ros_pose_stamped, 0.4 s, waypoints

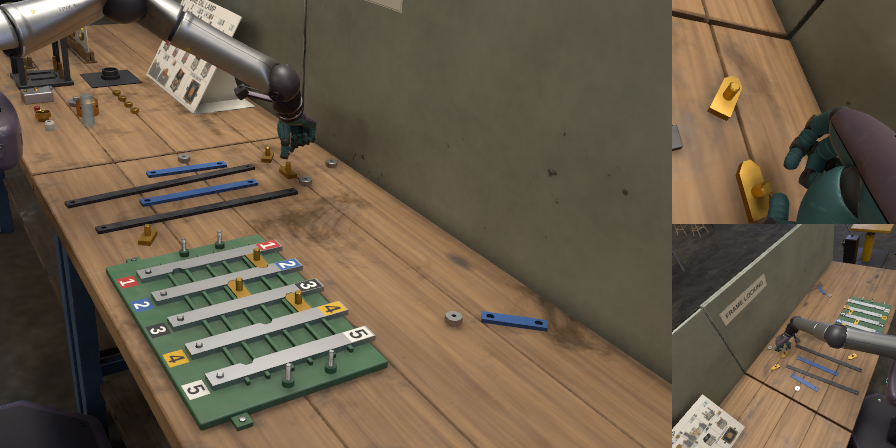R 744 62 48, 0 0 -100, 71 70 0, 12, tips 18 27 106, 18 66 108, 6 43 74, -10 40 66, -22 39 60. Base. Camera -24 -1387 702, 47 76 -45, 86 -51 5
pose: {position: {x: 0.7438, y: 0.0615, z: 0.0478}, orientation: {x: 0.385, y: 0.923, z: 0.000, w: 0.003}}
gripper: {position: 0.0123}
thumb: {thumb_x: 0.0177, thumb_y: 0.0274, thumb_z: 0.1062}
index: {index_x: 0.0178, index_y: 0.0661, index_z: 0.1080}
middle: {middle_x: 0.0063, middle_y: 0.0433, middle_z: 0.0739}
ring: {ring_x: -0.0097, ring_y: 0.0404, ring_z: 0.0657}
little: {little_x: -0.0216, little_y: 0.0393, little_z: 0.0595}
base: {forward: 0.0000, left: 0.0000, turn_left: 0.000}

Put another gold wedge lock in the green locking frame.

pose: {position: {x: 0.7432, y: 0.0629, z: 0.0084}, orientation: {x: 0.381, y: 0.925, z: 0.002, w: -0.001}}
gripper: {position: 0.0124}
thumb: {thumb_x: 0.0177, thumb_y: 0.0279, thumb_z: 0.1065}
index: {index_x: 0.0173, index_y: 0.0667, index_z: 0.1077}
middle: {middle_x: 0.0063, middle_y: 0.0437, middle_z: 0.0733}
ring: {ring_x: -0.0098, ring_y: 0.0405, ring_z: 0.0649}
little: {little_x: -0.0215, little_y: 0.0393, little_z: 0.0596}
